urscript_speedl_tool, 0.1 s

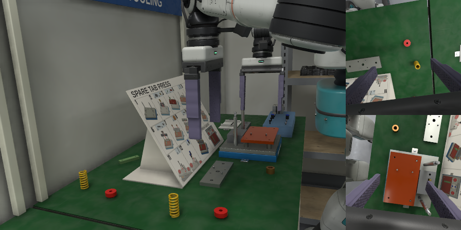R 285 214 1005, -8 98 -20, -92 0 40, 109. L 62 166 637, -1 100 1, -41 0 -91, 128. Base. Camera 370, -1 22 98, 100 6 0

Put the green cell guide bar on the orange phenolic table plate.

speedl(in_tool([0.000, 0.000, 0.000, 0.00, 0.00, 0.00]), a=5) # right
rq_move(37) # right
speedl(in_tool([0.000, 0.000, 0.000, 0.00, 0.00, 0.00]), a=5) # left
rq_move(0) # left
set_base([0.000, 0.000, -0.11])
